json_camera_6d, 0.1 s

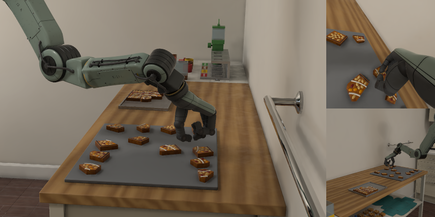R 86 94 1430, -1 96 27, 88 -11 46, 0, tips 23 41 129, 25 67 131, 8 53 90, -13 48 80. Base. Camera 513, 1 -96 -26
{"arm": {"position": [0.086, 0.094, 1.430], "rotation": [-0.475, -0.240, 0.847, 0.880, -0.114, 0.461], "gripper": 0.000, "thumb": [0.023, 0.041, 0.129], "index": [0.025, 0.067, 0.131], "middle": [0.008, 0.053, 0.090], "ring": [-0.013, 0.048, 0.080]}, "base": [0.000, 0.000, 0.000]}

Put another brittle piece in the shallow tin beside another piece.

{"arm": {"position": [0.086, 0.093, 1.430], "rotation": [-0.475, -0.240, 0.846, 0.880, -0.115, 0.461], "gripper": 0.000, "thumb": [0.023, 0.045, 0.129], "index": [0.025, 0.062, 0.131], "middle": [0.008, 0.053, 0.089], "ring": [-0.013, 0.048, 0.080]}, "base": [0.000, 0.000, 0.000]}
